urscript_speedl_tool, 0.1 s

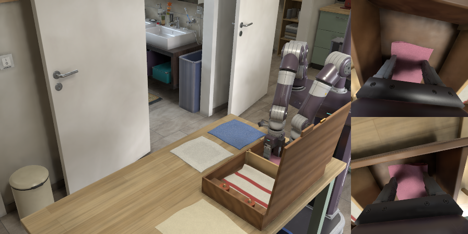R 440 925 1333, 0 100 -1, 74 1 68, 69. L 513 927 1253, -1 100 0, -74 -1 -67, 68. Base. Camera 953, 0 47 88, 100 0 0

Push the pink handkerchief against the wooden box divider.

speedl(in_tool([-0.005, 0.001, 0.017, 0.00, 0.00, 0.00]), a=5) # right
rq_move(69) # right
speedl(in_tool([0.005, -0.003, 0.015, 0.00, 0.00, 0.00]), a=5) # left
rq_move(71) # left
set_base([0.000, 0.000, 0.00])
